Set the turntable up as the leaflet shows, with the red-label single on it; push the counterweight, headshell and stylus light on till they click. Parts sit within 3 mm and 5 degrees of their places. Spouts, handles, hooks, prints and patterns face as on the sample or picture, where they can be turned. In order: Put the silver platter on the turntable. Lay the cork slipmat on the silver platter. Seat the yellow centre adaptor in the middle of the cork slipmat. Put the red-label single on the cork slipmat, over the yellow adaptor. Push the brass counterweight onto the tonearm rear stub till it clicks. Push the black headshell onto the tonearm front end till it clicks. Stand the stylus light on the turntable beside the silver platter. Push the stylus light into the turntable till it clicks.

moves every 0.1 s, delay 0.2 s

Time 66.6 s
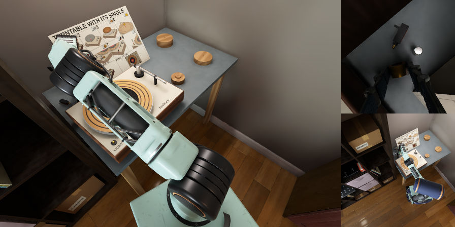C553 R383650392475596490461500592033e446561327 E471553

hold
hold
hold
R500494500
R502487501500502500500
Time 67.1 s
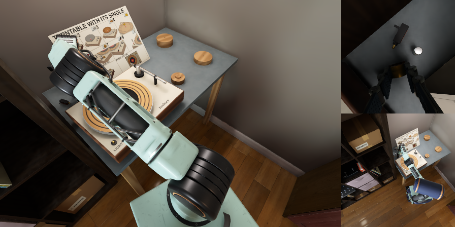C553 R383650392475596490461500592031e446561327 E471553

R508477505500507500500
R516472510500512500500
R524471516500516500500
R531474521500518500500
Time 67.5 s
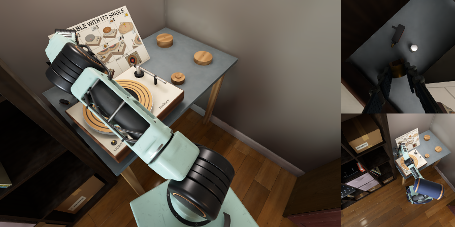C553 R387641394474596492470500595031e448554325 E471553

R535479523500518500500
R537482523500518500500
R537484523500518500500e513484503
R538484524500519499500e514486504
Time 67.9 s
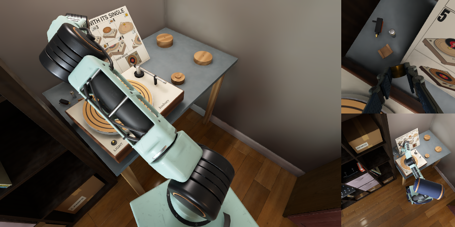C553 R402632403472596499497500600031e452545324 E471553

R538486525500518499500e512490505
R538487525500518500500
R538489525500519500500
R538490524500518500500
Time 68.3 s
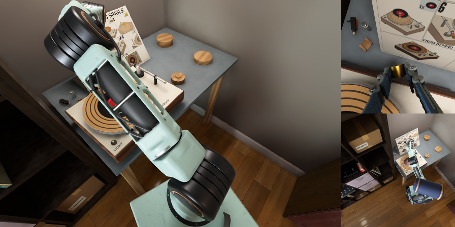C553 R419626414473596507525500597031e458540326 E471553

R538490524500518500500
R536492523501517500500
R530495520501514500500
R524497516500511500500
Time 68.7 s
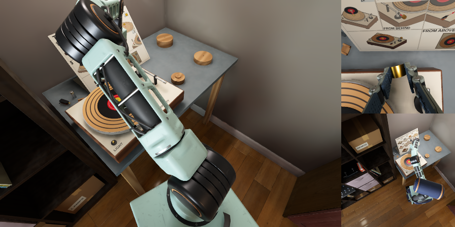C553 R435622424476596514550500586031e462539329 E471553

R519500512500509500500
R514501508500507500500
R507501504
R503502502500502500500
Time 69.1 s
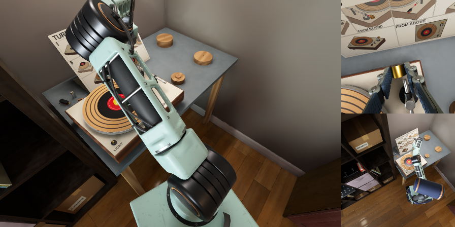C553 R444621430478596517562501578031e464539332 E471553

R501501501
hold
hold
hold
R501500499
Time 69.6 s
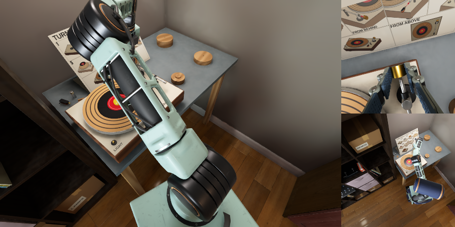C553 R445622430478596517564501577031e464540332 E471553

R503500498
R504500497
R504499497
R504499497
R504499497
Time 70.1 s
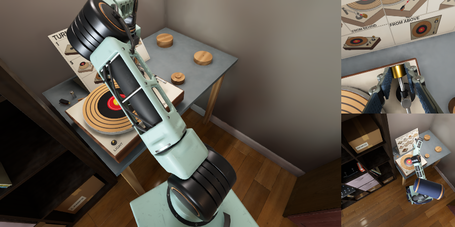C553 R446622430478596517564501577031e464539331 E471553

R504499496
R504499496
R504500496
R504500497
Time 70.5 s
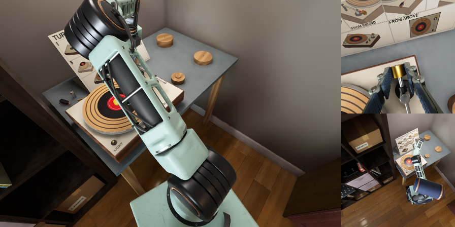C553 R448622428478596517563501577031e464537330 E471553

R504499497
R505499496
R505499496
R504499497
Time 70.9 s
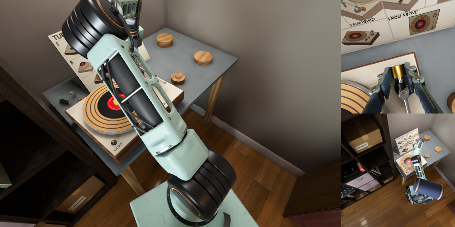C553 R449622427478596517563501577031e465536329 E471553

R504499497
R505499496
R505499496
R504499497500500499500
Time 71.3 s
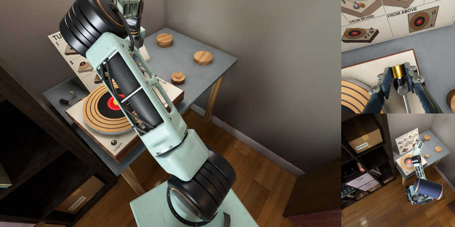C553 R451622425478596517563501577031e465534328 E471553

R505499496
R507499495499500499500
hold
R507499495
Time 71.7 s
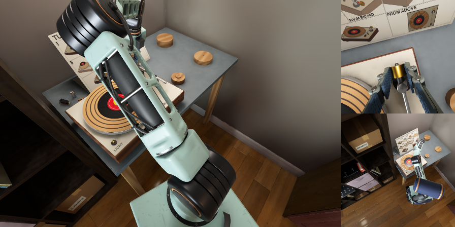C553 R452622424478596518563500577031e465533327 E471553

hold
hold
R503499497
R501499499499500499500
R499499501
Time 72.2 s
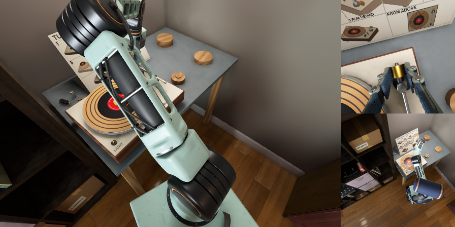C553 R452622424478596518563500577031e465534327 E471553

R499499502500500500500
hold
R498500502500500500512
hold
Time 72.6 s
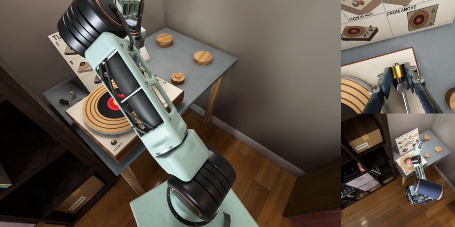C553 R452622425479596517563500577031e465534328 E471553

hold
hold
R500499499
R501496499
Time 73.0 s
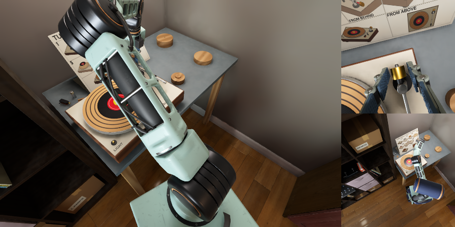C553 R451622425479596517563500577043e465535328 E471553

R501491500
R500486500
R500482499
R501484499
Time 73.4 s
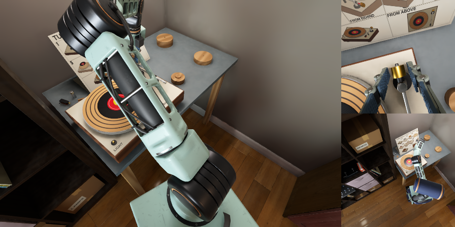C553 R452619425479596517563500577043e465533327 E471553

R501489499
R500494500
R500496500
hold
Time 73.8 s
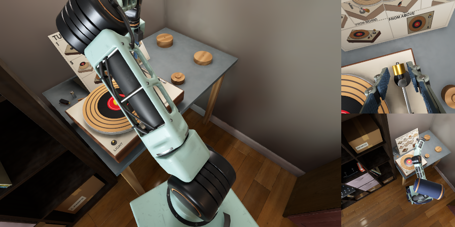C553 R452614425479596517563500577043e466532326 E471553

hold
hold
R499497500501501503487
R498493500502502505500
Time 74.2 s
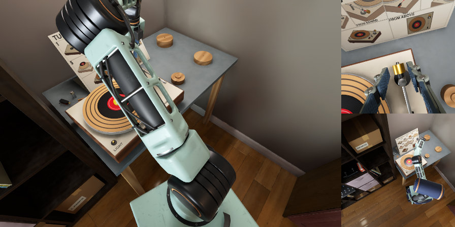C553 R452613425479596517563500577043e466532326 E471553

R497488499503503509500
R493485497505504513500e516478488
R488483495506506516500e518475484
R482485493505507518500e515478483
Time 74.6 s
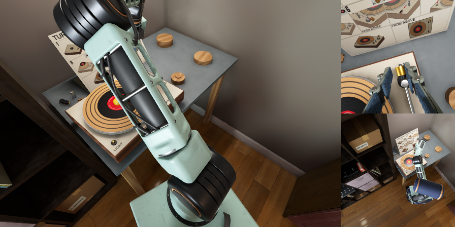C553 R450608424467591523566505575030e470525322 E471553

R477492492504508519500
R476496491504509519500
R476499490503510519500
R474501489501512520500
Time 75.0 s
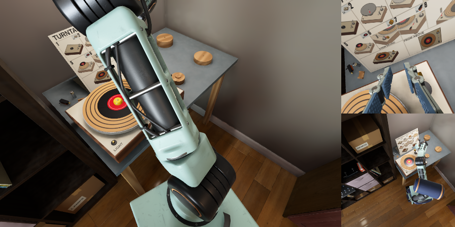C553 R441604421447577535572519567030e476517316 E471553

R475504489500513520500
R473506489499514520500
R473507489498515520500
R472508489496517521500e487503495
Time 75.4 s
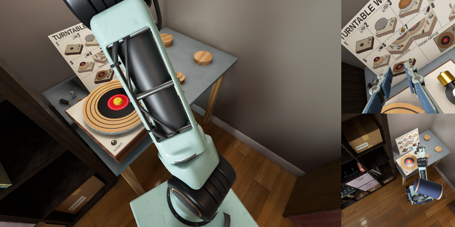C553 R430605416434559547575541553030e479513312 E471553

R472510489494518521500e481507494
R471511489493519521500e477509492
R472512489491521520500
R471512488488522521500
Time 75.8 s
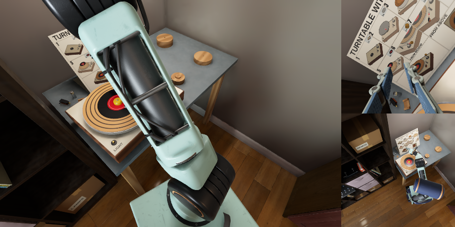C553 R417610411433543561569567529030e472516310 E471553

R470515488485522521500
R471516489484522519500
R471515488482521518500
R472516487480520517500
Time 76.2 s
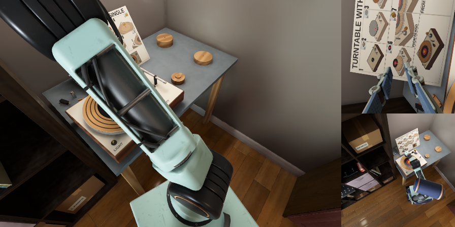C553 R404616406443538573549587493030e462520305 E471553

R473516488479519515500
R474516488479518514500
R475516488478517513500
R476516489477515512500
